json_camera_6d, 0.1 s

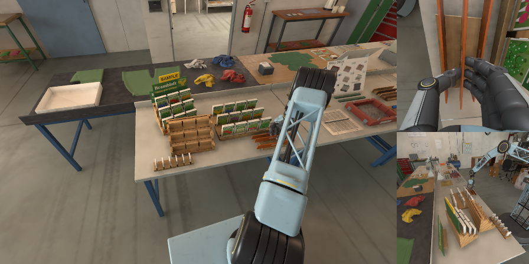R 539 23 1233, -2 62 79, -20 -77 60, 0, tips 0 -14 175, 30 10 178, 0 10 178, -30 10 178. Base. Camera 982, 0 -68 -73
{"arm": {"position": [0.539, 0.023, 1.233], "rotation": [-0.980, 0.144, -0.140, -0.199, -0.774, 0.601], "gripper": 0.000, "thumb": [0.000, -0.014, 0.175], "index": [0.030, 0.010, 0.178], "middle": [0.000, 0.010, 0.178], "ring": [-0.030, 0.010, 0.178]}, "base": [0.000, 0.000, 0.000]}

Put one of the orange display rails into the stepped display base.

{"arm": {"position": [0.500, 0.007, 1.208], "rotation": [-0.980, 0.146, -0.137, -0.200, -0.773, 0.602], "gripper": 0.000, "thumb": [0.000, -0.002, 0.170], "index": [0.030, 0.003, 0.176], "middle": [0.000, 0.004, 0.176], "ring": [-0.030, 0.004, 0.176]}, "base": [0.000, 0.000, 0.000]}
